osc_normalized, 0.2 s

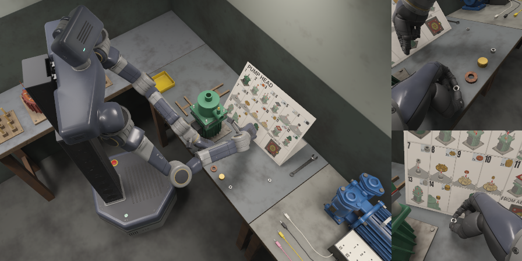R 620 -149 49, -14 49 -86, 96 28 0, 2, tips 16 35 124, 16 58 126, 6 45 64, -10 42 57, -22 41 51. L 426 -234 1, -8 -43 -90, -98 19 0, 2, tips 18 -33 106, 19 -57 108, 6 -43 71, -10 -40 63, -21 -39 57. Base. Camera 186 -902 1466, 14 50 -86, 95 -31 -3

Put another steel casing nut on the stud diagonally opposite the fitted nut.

[0.000, 0.000, 0.000, 0.000, 0.000, 0.000, 1.00, 0.000, 0.000, 0.000, 0.000, 0.000, 0.000, 0.000, 0.000, 0.000, 0.000, 0.000, 0.000, 0.000, 0.000, 0.000, -0.003, -0.002, 0.228, 0.000, 0.000, 0.000, 1.00, -0.001, 0.025, 0.007, -0.002, -0.023, 0.013, 0.001, -0.001, -0.018, 0.001, 0.001, -0.018, 0.004, 0.000, -0.008, 0.000, 0.000, 0.000]
